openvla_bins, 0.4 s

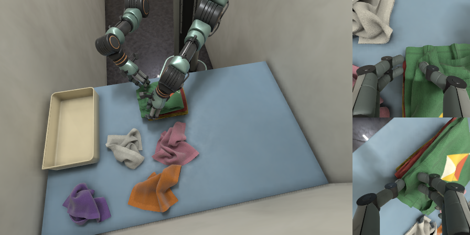R -164 -159 817, 43 53 73, 81 14 -57, 22, tips 0 -20 145, 12 19 146, -12 19 146. L -124 -29 759, -47 46 76, -17 -88 43, 27, tips 0 23 145, 12 -21 146, -12 -22 146. Base. Camera 760, 0 -40 -92

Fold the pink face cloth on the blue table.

127 127 128 128 128 128 33 128 127 129 128 128 128 128 128 128 129 128 127 128 128 128 54 128 128 128 128 128 128 128 128 128 128 128 128
